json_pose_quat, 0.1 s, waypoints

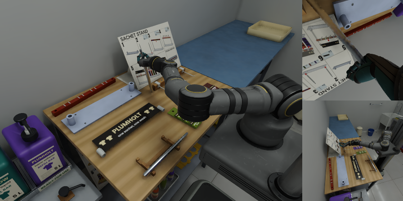R 665 -56 207, 72 -69 8, 68 66 -33, 0, tips 12 35 104, 18 43 106, 3 42 105. Base. Camera 58 588 628, 50 -59 -63, -74 -67 4
{"arm": {"position": [0.665, -0.056, 0.207], "rotation": [0.627, 0.147, 0.661, -0.385], "gripper": 0.000, "thumb": [0.012, 0.035, 0.104], "index": [0.018, 0.043, 0.106], "middle": [0.003, 0.042, 0.105]}, "base": [0.000, 0.000, 0.000]}

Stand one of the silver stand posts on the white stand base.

{"arm": {"position": [0.661, -0.061, 0.191], "rotation": [0.626, 0.154, 0.664, -0.379], "thumb": [0.013, 0.040, 0.103], "index": [0.017, 0.040, 0.104], "middle": [0.003, 0.041, 0.105]}}
